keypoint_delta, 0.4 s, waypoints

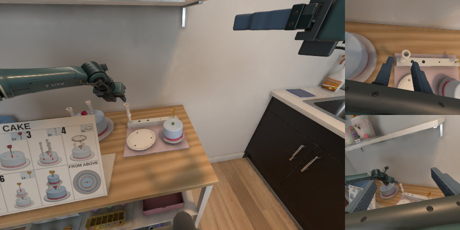R 157 8 295, -65 7 75, 76 4 65, 110. L -255 312 550, 0 79 61, 100 0 -1, 37. Base. Camera 529, 0 59 80, 100 0 0

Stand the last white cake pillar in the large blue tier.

R500500500 L509516511500499501500499501 B500500500
